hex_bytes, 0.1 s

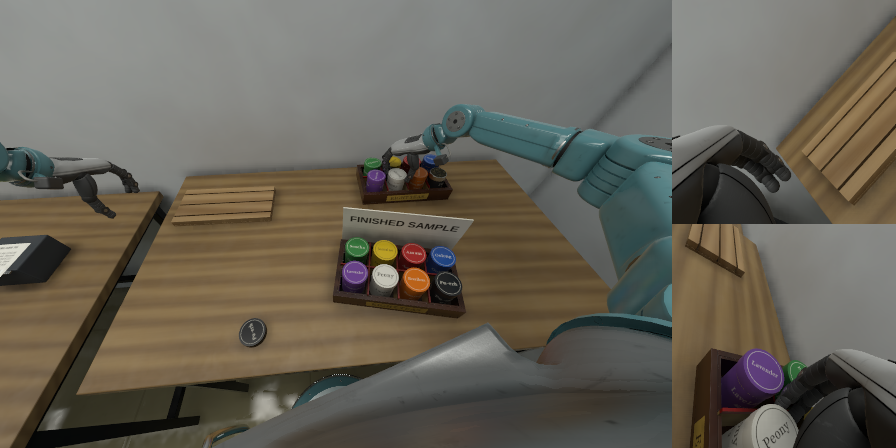R 184 435 540, -1 100 5, -81 -4 59, 48, tips 15 14 124, 21 77 125, 3 77 125. L -500 372 368, 0 100 0, -4 0 -100, 65, tips 15 -7 125, 22 -87 125, 4 -86 125. Base. Head -20 51. Camera 515, 0 78 62, 100 0 0

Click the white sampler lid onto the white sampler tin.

8008008008008008007C680080080080180C800800800800800800800800800800538800800800800800800800800800800800800800800
